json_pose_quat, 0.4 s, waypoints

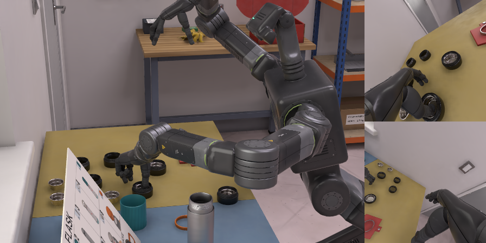R 446 -141 345, 0 0 -100, 100 0 0, 96, tips 15 -12 123, 21 106 124, 4 106 125, -13 107 122, -28 104 102. L 552 192 21, 7 -7 -100, -64 76 -9, 57, tips 14 -10 124, 24 -82 125, 6 -82 125, -10 -40 66, -21 -39 60. Base. Camera 425 1617 794, 0 -93 -38, -100 1 0
{"right": {"position": [0.446, -0.141, 0.345], "rotation": [0.001, 0.707, 0.707, 0.000], "gripper": 0.096, "thumb": [0.015, -0.012, 0.123], "index": [0.021, 0.106, 0.124], "middle": [0.004, 0.106, 0.125], "ring": [-0.013, 0.107, 0.122], "little": [-0.028, 0.104, 0.102]}, "left": {"position": [0.552, 0.192, 0.021], "rotation": [0.019, -0.343, 0.938, -0.043], "gripper": 0.057, "thumb": [0.014, -0.010, 0.124], "index": [0.024, -0.082, 0.125], "middle": [0.006, -0.082, 0.125], "ring": [-0.010, -0.040, 0.066], "little": [-0.021, -0.039, 0.060]}, "base": [0.000, 0.000, 0.000]}

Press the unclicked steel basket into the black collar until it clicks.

{"right": {"position": [0.448, -0.140, 0.345], "rotation": [0.000, 0.707, 0.707, -0.001]}, "left": {"position": [0.551, 0.193, 0.020], "rotation": [0.019, -0.342, 0.938, -0.051], "gripper": 0.054, "thumb": [0.016, -0.012, 0.125], "index": [0.024, -0.081, 0.125], "ring": [-0.010, -0.041, 0.066], "little": [-0.021, -0.039, 0.059]}}
